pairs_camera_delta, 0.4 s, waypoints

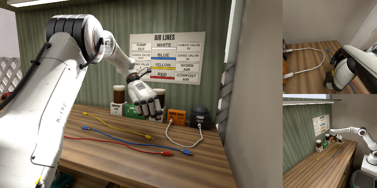R 57 115 705, 24 92 30, 40 19 -90, 19, tips 24 38 155, 24 95 156, 9 62 105, -14 57 94, -30 56 84. Base. Camera 329, 4 -98 -19

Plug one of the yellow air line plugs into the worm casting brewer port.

position x=-44 y=+21 z=-14 rotation rx=-0.6 ry=+27.5 rz=+2.5 grip=-1 thumb thumb_x=+0 thumb_y=+0 thumb_z=+0 index index_x=+0 index_y=+0 index_z=+0 middle middle_x=+0 middle_y=-1 middle_z=-1 ring ring_x=+0 ring_y=+0 ring_z=+0 little little_x=+0 little_y=+0 little_z=-1 | base forward=+0 left=+0 turn_left=+0.0
